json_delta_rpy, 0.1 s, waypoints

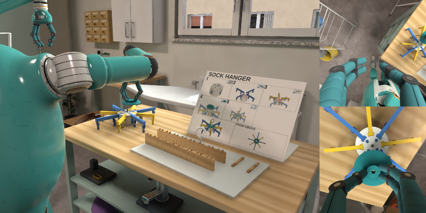R 579 -258 111, 1 2 -100, 8 100 3, 23, tips 0 -21 145, 12 21 147, -12 19 146. L 490 128 387, 0 0 -100, 0 -100 0, 30, tips 0 24 146, 12 -23 147, -12 -23 147. Base. Camera -675 -609 453, 95 15 -28, 16 -99 0

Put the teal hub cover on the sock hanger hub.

{"right": {"position": {"x": 0.1, "y": 0.7, "z": -0.1}, "rotation": {"roll": 0.1, "pitch": -0.2, "yaw": 0.4}, "grip": 0.07, "thumb": {"thumb_x": 0.0, "thumb_y": 9.2, "thumb_z": -3.1}, "index": {"index_x": 0.0, "index_y": -8.1, "index_z": -2.1}, "middle": {"middle_x": 0.0, "middle_y": -6.2, "middle_z": -2.0}}, "left": {"position": {"x": -0.6, "y": 1.0, "z": -1.4}, "rotation": {"roll": -0.3, "pitch": -0.3, "yaw": 0.0}, "grip": 0.23, "thumb": {"thumb_x": 0.0, "thumb_y": -0.4, "thumb_z": 0.4}, "index": {"index_x": 0.0, "index_y": 0.1, "index_z": 0.1}, "middle": {"middle_x": 0.0, "middle_y": 0.1, "middle_z": 0.1}}, "base": {"forward": -0.5, "left": -0.1, "turn_left": 0.0}}
